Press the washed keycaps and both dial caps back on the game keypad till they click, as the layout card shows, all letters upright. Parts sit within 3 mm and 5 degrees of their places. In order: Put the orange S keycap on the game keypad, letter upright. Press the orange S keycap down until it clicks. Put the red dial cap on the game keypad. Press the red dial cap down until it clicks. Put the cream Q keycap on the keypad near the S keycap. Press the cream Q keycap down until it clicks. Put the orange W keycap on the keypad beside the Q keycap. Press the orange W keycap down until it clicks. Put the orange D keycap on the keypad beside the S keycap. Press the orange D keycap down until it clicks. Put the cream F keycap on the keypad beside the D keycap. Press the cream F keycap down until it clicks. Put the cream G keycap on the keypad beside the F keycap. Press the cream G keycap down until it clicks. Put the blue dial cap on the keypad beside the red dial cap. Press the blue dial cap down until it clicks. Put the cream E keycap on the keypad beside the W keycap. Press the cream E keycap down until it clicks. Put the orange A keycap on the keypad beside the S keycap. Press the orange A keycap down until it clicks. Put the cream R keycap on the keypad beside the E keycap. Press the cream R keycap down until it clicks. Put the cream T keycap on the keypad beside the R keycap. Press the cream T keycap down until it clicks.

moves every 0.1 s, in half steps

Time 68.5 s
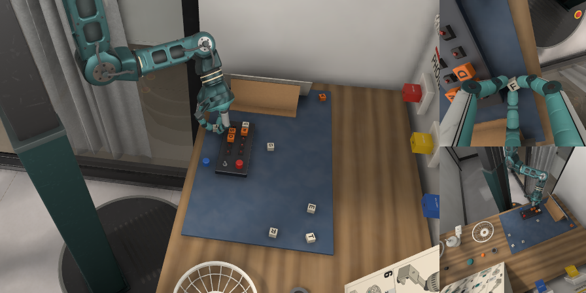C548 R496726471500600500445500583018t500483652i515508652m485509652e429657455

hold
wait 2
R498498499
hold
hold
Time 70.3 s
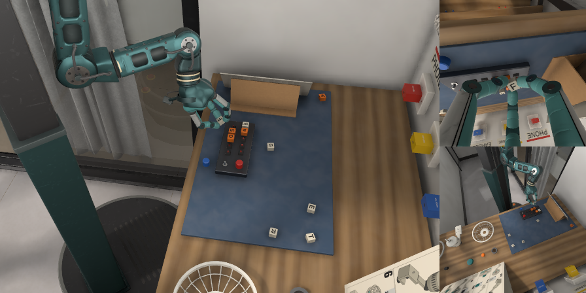C548 R498714465551586507556461573018t500483652i514508652m485509653e417655451

R508496486551588500500m508494496
R509498487551588502500m508494496
R508498486552588505500m508494496
R508498486554588506500m508494496
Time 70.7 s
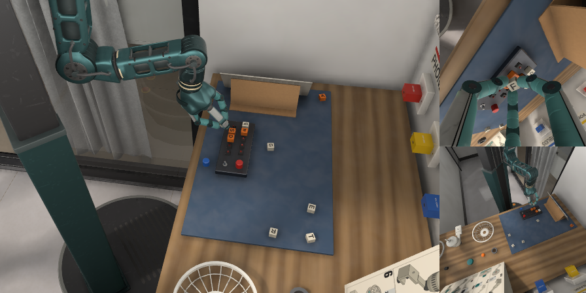C548 R500713462554584504584446496018t500483652i514508652m485509653e418656455

R508498486552588503500m508493496
R508498486552588503500m508493496
R505498487552586503500m508493496
R507498488553586501500m508493495
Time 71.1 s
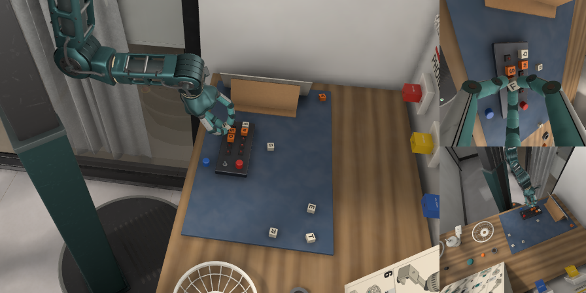C548 R502713458554584501559464428018t500483652i514508652m485509653e417655460

R507500488553588501500m508493495
R508498486552588505500m508493495
R508498486551588507500m508493496
R508500486549588512500m508493496
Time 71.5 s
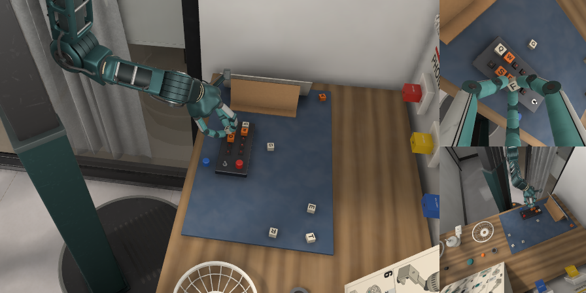C548 R503713455550586499499500400018t500483653i514508652m485509653e414655464

R508500486544588519500m508493496
R507500488540588524500m508493496
R509502488534586528500i495497497m507494496
R509504488528580532500i494497497m508493495
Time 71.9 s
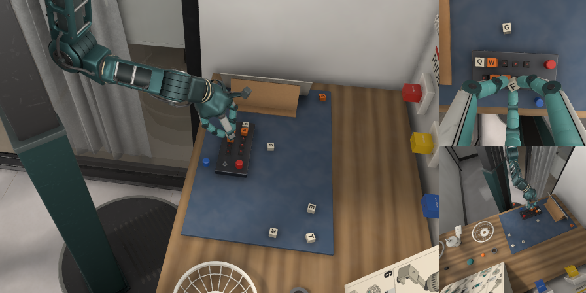C548 R504713452531595498437519424018t500483652i514508652m485509653e413655464

R508504490522572532500i495497498m507494496
R507506492515564534500t500505498i496498499m506495497
R507508494510554534500m505495497
R506514496506536528500i496498498m506495497
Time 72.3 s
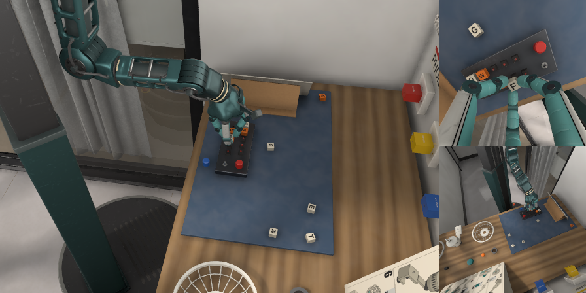C548 R506715450507600500408506460018t500483653i515509653m485509653e420656459

R503518499503520520500i495497498m506494497
R500512500m506494496
Rm507494496
Rt500506497i495497497m507494496
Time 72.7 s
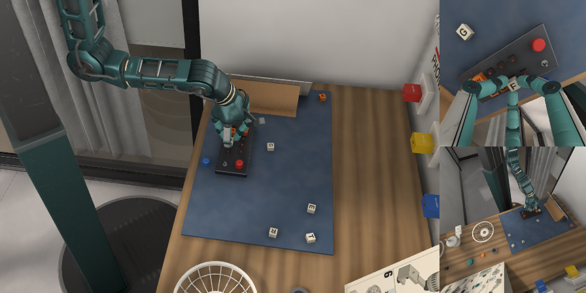C548 R505717450500600500406500466018t500483653i515509653m485509652e424657458

Rm506494496
R500502500m507494496
R500506500m507494497
R500512500m507494497
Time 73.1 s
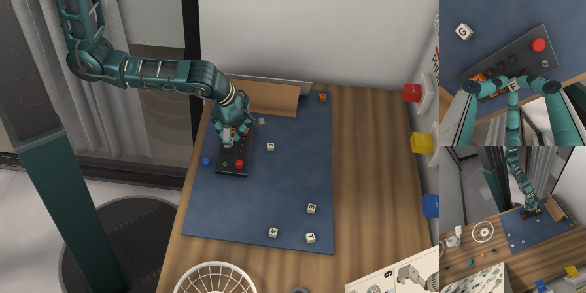C548 R505718450500600500406500465018t500483652i515508652m485509652e424656458

R500514500m507494497
R500512500m507494496
R500508500m507494496
R500506500m507494496
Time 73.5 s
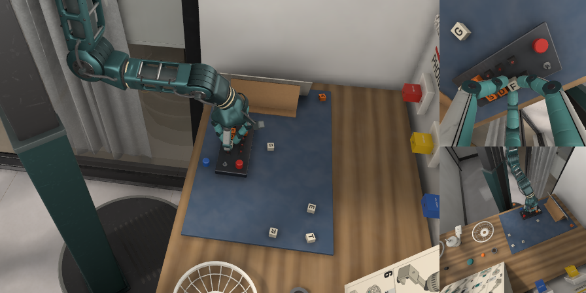C548 R505720450500600500406500465018t500483652i515508652m485509653e424657458

Rm507494496
Rm507494496
Rm506494496
Rm507494496
Rt500505498i497498498m505495497
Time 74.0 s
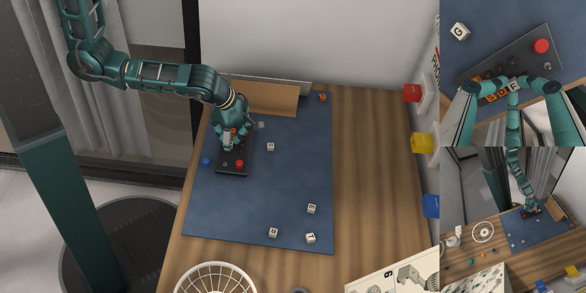C548 R505720450500600500406500465018t500483652i515508652m485509652e424657458

Rt500502499i499499499m502498499
Rt500499500i501500500m499500500
Rt500498500i501501500m499501500
Rt500498500i502501500m498501500
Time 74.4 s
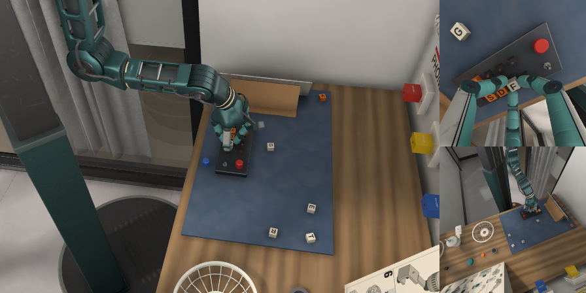C548 R505720450500600500406500465021t500481652i516509652m484509653e424657458

Rt500498500i502501500m498501500
Rt500497500i503502500m497502500
Rt500498500m498501500
Ri503502501
Ri503502501
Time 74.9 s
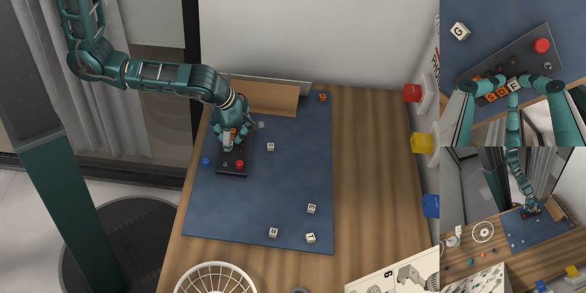C548 R505720450500600500406500465026t500478652i518510652m481511653e424657458

R500498500
R500494500i503502501
R500490500
R501486498i501500500m499501500
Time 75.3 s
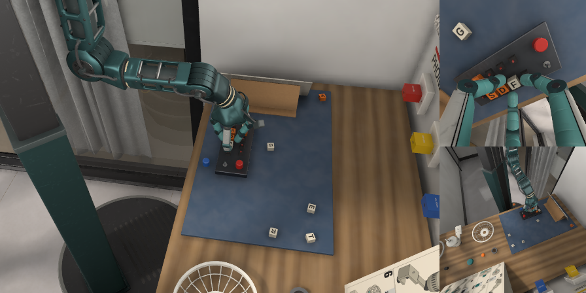C548 R505719450500600500406500465028t500478652i520512652m481511653e424657458

R499482497
Rt500499500i499500500
R500496500
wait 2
Rt500503500i498499500m503498500
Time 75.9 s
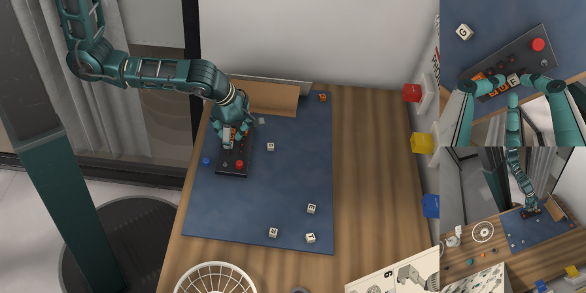C548 R505717450500600500406500465029t500477652i520511652m480512653e424656458

Rt500505500i496498500m505497500
Rt500505500i496498500
Rt500505500i496498500m505497500
Rt500505500i496498500m505497500
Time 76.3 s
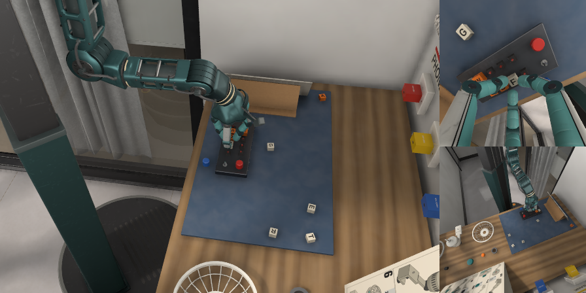C548 R505717450500600500406500465018t500483652i516509652m485508653e424656458

Rt500505500i496498500m505497500
Rt500505500i496497500m505497500
Rt500505500i496497500m505497500
Rt500505500i495497500m505497500
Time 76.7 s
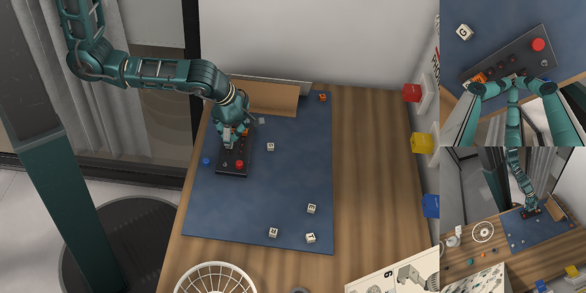C548 R505717450500600500406500465006t500490653i511506653m491505653e424656458

Rt500505500i495497500m506497499
Rt500505500i495497500
R501504498i495497500
R501508498t500504498i495497497m506496497
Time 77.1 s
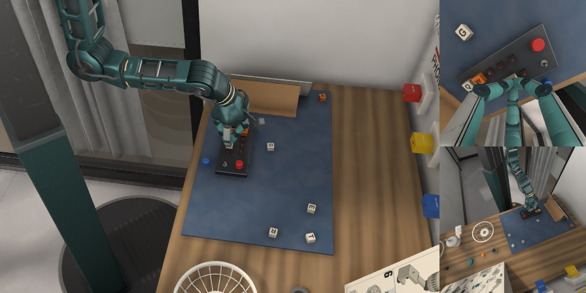C548 R505717450500600500406500465000t500492654i508504654m493504654e424657458

R498512499t500506497i494496496m508495496
R494520500t500510494i488493492m514492492
R494524500t500521487i475486481m526485480
R494528500t500530478i465480467m536479466
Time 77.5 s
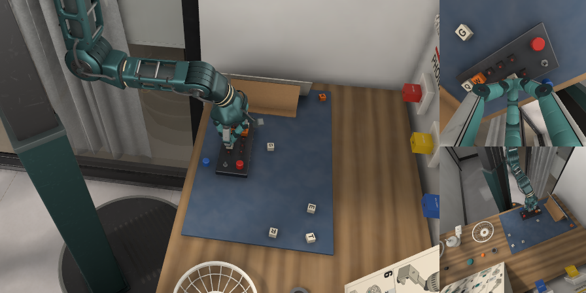C548 R505718450502600500406502466000t500494652i506503652m494503652e424656458

R494528500t500530478i465480466m537479465
hold
Ri466480467
hold
R496522499
R498508499
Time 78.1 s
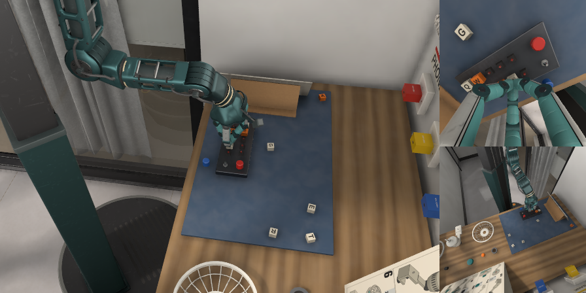C548 R505718450502600500406502466000t500494652i506503652m495503652e424656458

R503492499498500499500t500529479i466481468m535480467
R506478500497498469500t500519486i476486479m526485478
R509466504496496438500t500499496i496498494m504498493
R507472505494496431500t500485500i512507500m488507500
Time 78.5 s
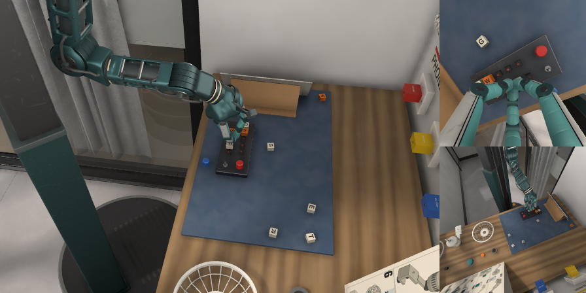C548 R508713450529596498411526463000t500492651i506504651m494504651e414655461

R512484502495498440500t500484501i514508501m486508501
R519494501495498453500
R530500501495498462500
R559502503496494473500
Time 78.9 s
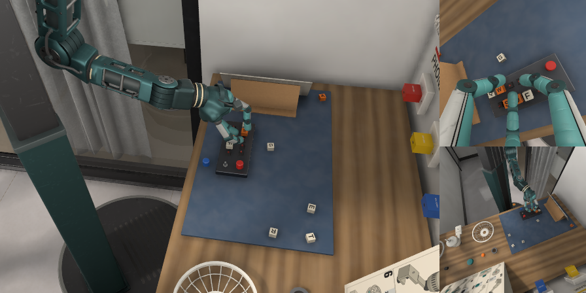C548 R513712451558581496424552461028t500477652i519511652m481511653e406652464

R583500506493488484500
R578498509494488504500
R559498508498490521500
R543502506501494537500
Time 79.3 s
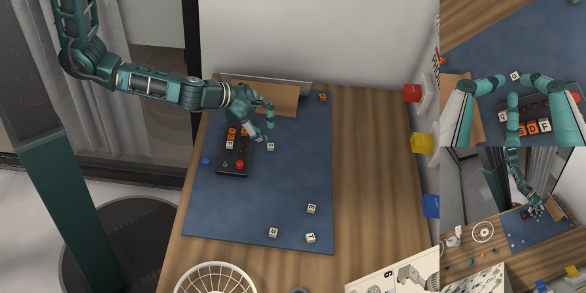C548 R529712452553585498425546453029t500477652i520511652m481511653e420656459

R535506505501496548500
R532514501502498563500
R528524500501498575500
R520526497500500560500
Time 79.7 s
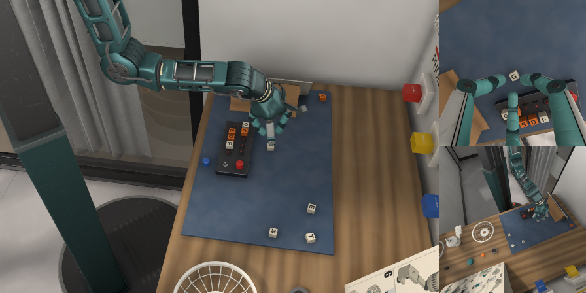C548 R534716453509600500413508451029t500477652i520511652m481511653e444656455

R509526499500502532500
R497518501501500513500
R496506500
hold
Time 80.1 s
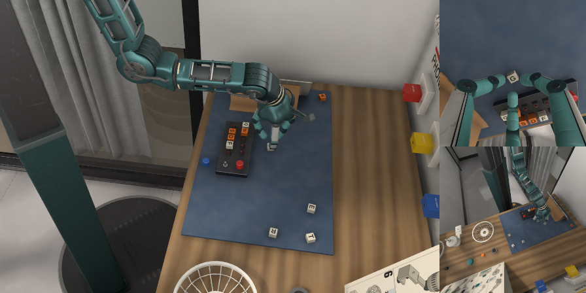C548 R534719453500600500412500452029t500477652i520511652m481511653e454654453

hold
hold
hold
hold
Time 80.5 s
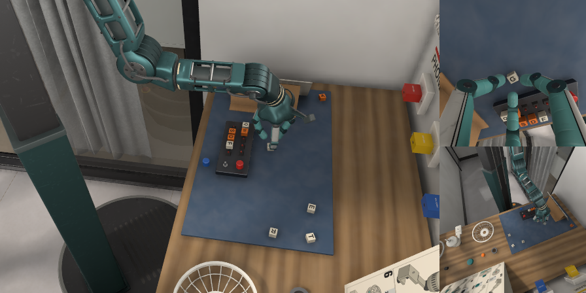C548 R534719452500600500412500452029t500477652i520511652m481511653e454654453

R499500502
hold
R500502500
hold
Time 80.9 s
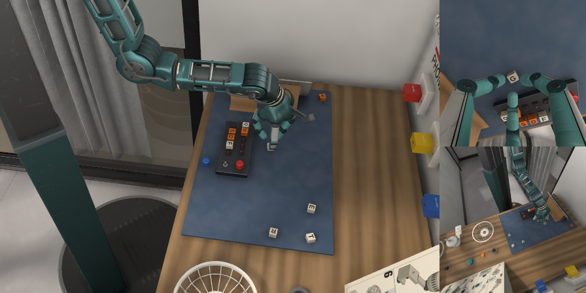C548 R534719453500600500412500452029t500477652i520511652m481511653e454654453

hold
R502512501
R499524502
R499526502
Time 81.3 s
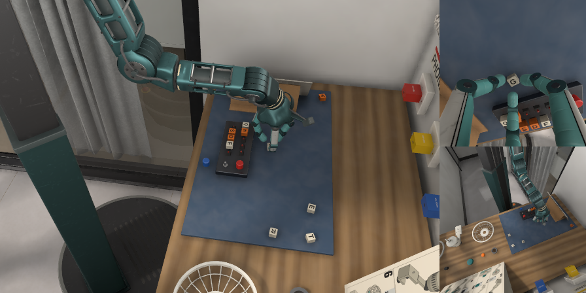C548 R534723453500600500412500452029t500477652i520511652m481511653e454654453

R499522502
R500516500
R502510501498498499500t500502500i498499500m503498500
Rt500505500i496498500m505497500
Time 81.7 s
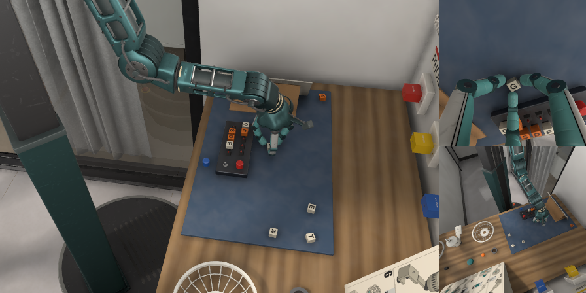C548 R534726453500600500413500451027t500478652i519511652m482511653e455654453

R500502500500500500500
Rt500505500i496498500m505497499
Rt500502500i496498500m505497499
Rt500499500i498499500m501500500
Rt500503499i496498498m505497498
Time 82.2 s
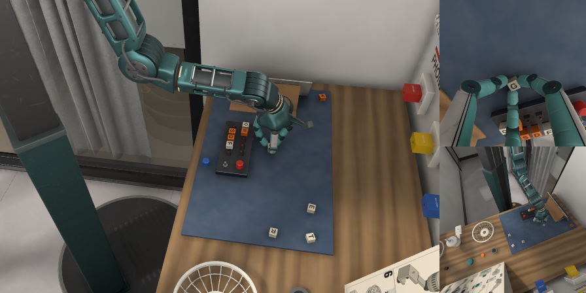C548 R534726453500600500413500451020t500481653i516509653m485509653e455654453

R500500500t500507497i492495496m509495495
Ri494496496m508495495
Rt500505498i495497498m506496497
hold
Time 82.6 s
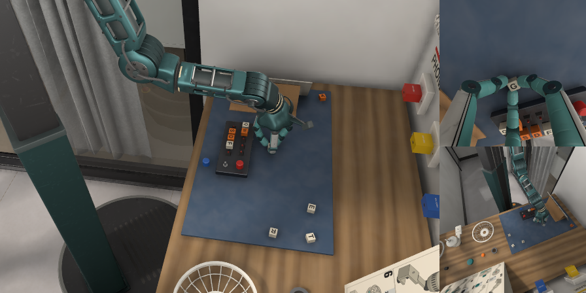C548 R534726453500600500413500451018t500482653i515509652m486508652e455654453

Ri496497498
hold
hold
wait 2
R498498499
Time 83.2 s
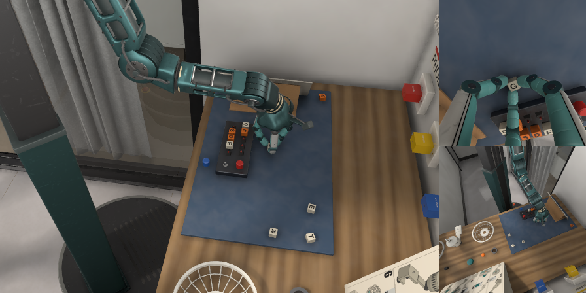C548 R534726453500600500413500451018t500482653i515509652m486508653e455654453

hold
hold
hold
R499482502500500496500
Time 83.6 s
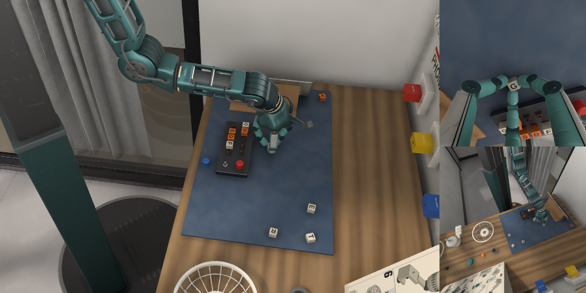C548 R534725453500600500413500451018t500482653i515509652m486508653e455654453

R496464500499500485500
R484458498500500455500
R472458496498500428500
R464464493498500428500t500506497i495496497m506495497
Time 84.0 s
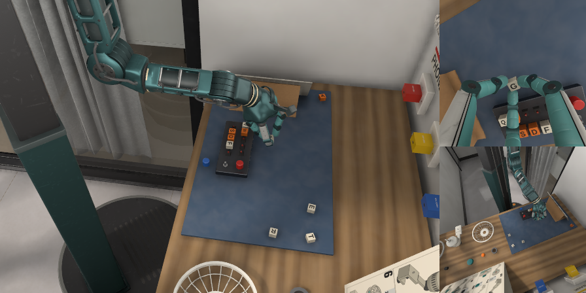C548 R531716453536593499419531451018t500482652i515509652m486508653e436657456

R463476490497502441500t500507497i493495496m508494496
R455488483496504455500i493495496m508494496
R440492477494506470500i494495497m508494496
R425490473495508490500i494495497m507494496
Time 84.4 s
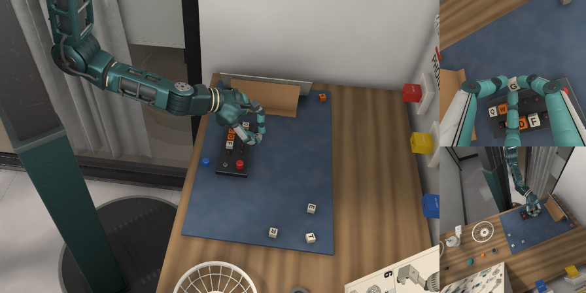C548 R521713449560579495429551452018t500482652i515509652m486508653e415655462

R418490475498508512500i494495497m507494496
R436494482502504533500i494495497m507494496
R462502487505504549500i494495497m507494496
R481510488507504565500i494495497m507494496
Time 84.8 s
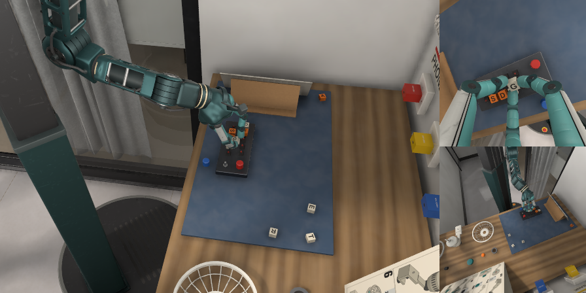C548 R508712446542590494418536454018t500482652i515509652m486508653e410653466

R488516487511504573500i494495497m507494496
R492520488509504559500i494495497m507494496
R496520494505502538500i494495497m507494496
R496514500502500518500t500506498i495496498m506494497
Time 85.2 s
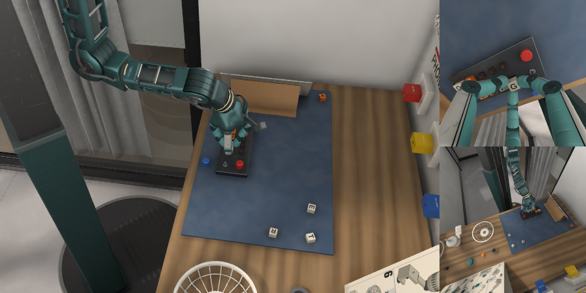C548 R505717444501600500410501457018t500482652i515509652m486508652e425657459

Rt500505498i497497498m504495497
Ri497497498m504495498
R502500501i497496498m504495498
Ri496496498m505495497
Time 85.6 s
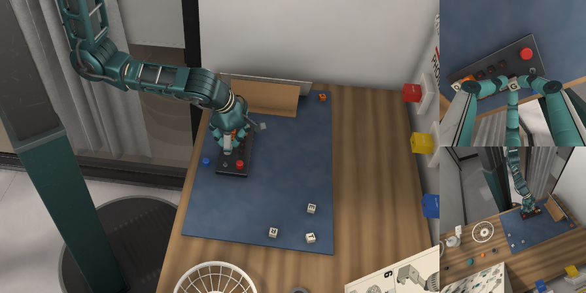C548 R505717444500600500410500457018t500482652i515509652m486508653e426657458

Ri496496498m505495497
Ri496496498m505495497
R500500500i497496498m504495497
Ri497496498m504495497
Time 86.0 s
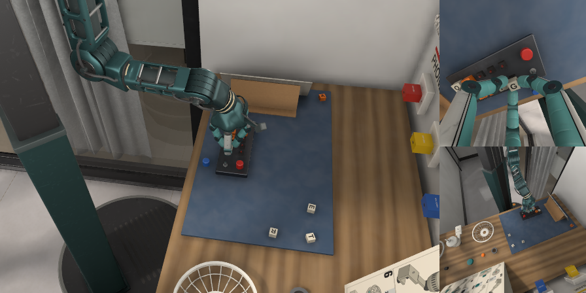C548 R505717444500600500410500457018t500482652i515509652m486508652e427657458

Ri497496498m504495497
Ri497496498m504495497
Ri497496498m504495497
R502504501i497496498m504495498
